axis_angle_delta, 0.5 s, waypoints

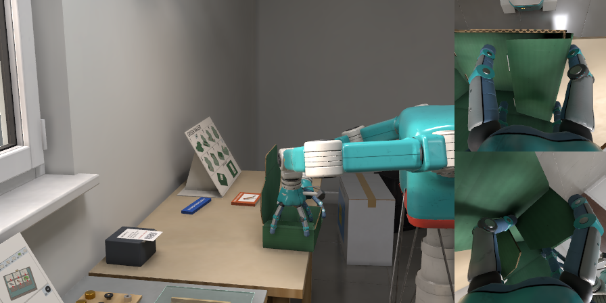R 448 -99 789, -1 71 -70, 1 70 71, 63, tips 0 -37 123, 76 0 120, 0 40 123, -94 0 110. L 458 90 820, -1 -12 -99, -69 72 -8, 126, tips 0 72 123, 73 0 124, 0 -72 123, -73 0 123. Base. Camera 280 1746 1410, 22 -95 -21, -98 -22 -1

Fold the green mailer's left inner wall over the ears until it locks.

right position: -0.1 0.0 -0.3; rotation: -0.06 0.88 0.47 0.2; gripper: 6.8; thumb: 0.0 -0.5 0.1; index: -0.6 0.0 0.2; middle: 0.0 0.1 0.0; ring: 0.5 0.0 0.4
left position: 0.0 0.7 0.9; rotation: -1.00 0.04 0.00 9.0; gripper: 11.1; thumb: 0.0 -0.4 0.1; index: -1.8 0.0 0.0; middle: 0.0 1.9 0.0; ring: 0.5 0.0 0.2
base: 0.0 0.0 0.0
